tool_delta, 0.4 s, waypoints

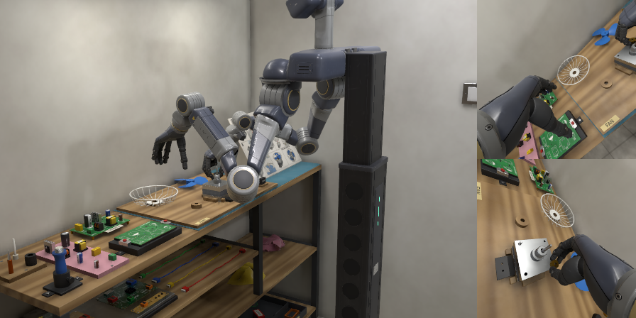R -99 565 1990, 0 100 1, -97 1 -23, 11, tips 14 35 123, 24 60 125, 6 62 124, -10 40 60, -21 40 54. L -220 434 1691, 0 100 0, 71 0 -70, 96, tips 15 9 124, 21 -102 125, 4 -102 125, -12 -103 122, -27 -100 105. Base. Camera 1476, 0 24 97, 100 2 0

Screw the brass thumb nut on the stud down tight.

R500501499500500603489t503517494i498491497m499489496r500501497l500501497 L499500500500500500499t500500500i500499500m500500500r500500500l500498500 B500500500
